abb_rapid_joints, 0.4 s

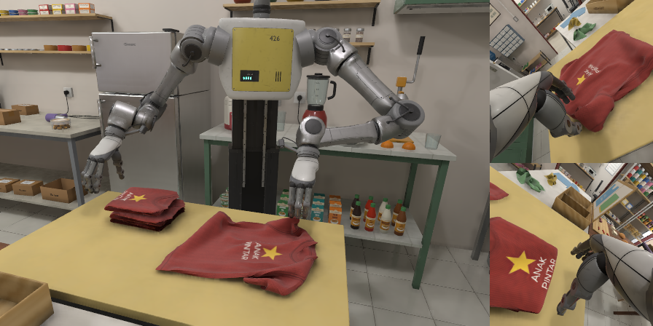R joints -36 36 7 132 15 -64 40, 318 -510 100, 0 0 -100, 90 -43 0, 104, tips 9 -10 133, 25 113 135, 6 113 136, -12 113 131. L joints 37 42 -82 122 6 -72 77, 481 70 80, -1 0 -100, -94 33 1, 51, tips 13 -17 134, 25 -84 136, 7 -85 135, -11 -85 131. Torso joints 850. Base. Camera 1266 -140 472, -95 7 -31, 7 100 2
T_ROB_R: MoveAbsJ [-35.5,36.4,7.0,132.2,14.5,-64.0,39.6], vmax, fine, tool0;
T_ROB_R: g_MoveTo 103.7;
T_ROB_R: Set_thumb [8.7,-10.2,133.0];
T_ROB_R: Set_index [25.0,112.5,134.7];
T_ROB_R: Set_middle [6.3,112.8,135.7];
T_ROB_R: Set_ring [-11.5,113.2,131.4];
T_ROB_L: MoveAbsJ [37.2,42.1,-81.5,122.4,5.6,-72.5,77.3], vmax, fine, tool0;
T_ROB_L: g_MoveTo 51.2;
T_ROB_L: Set_thumb [13.1,-17.4,134.1];
T_ROB_L: Set_index [24.6,-84.5,135.7];
T_ROB_L: Set_middle [6.6,-85.1,135.5];
T_ROB_L: Set_ring [-11.3,-85.0,131.2];
Set_torso [849.7];
Set_base [0.0,0.0,0.0];

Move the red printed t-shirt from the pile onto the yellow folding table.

T_ROB_R: MoveAbsJ [-35.2,34.0,5.0,127.8,12.0,-59.9,38.1], vmax, fine, tool0;
T_ROB_R: Set_thumb [8.5,-10.1,133.2];
T_ROB_R: Set_index [24.9,112.2,134.5];
T_ROB_R: Set_middle [6.3,113.0,135.7];
T_ROB_R: Set_ring [-11.5,113.3,131.3];
T_ROB_L: MoveAbsJ [35.5,41.2,-82.7,118.3,2.8,-69.1,77.8], vmax, fine, tool0;
T_ROB_L: g_MoveTo 50.9;
T_ROB_L: Set_thumb [13.3,-17.2,134.1];
T_ROB_L: Set_index [24.6,-83.8,135.7];
T_ROB_L: Set_middle [6.6,-85.0,135.5];
T_ROB_L: Set_ring [-11.3,-85.2,131.2];
Set_base [0.0,0.2,0.0];
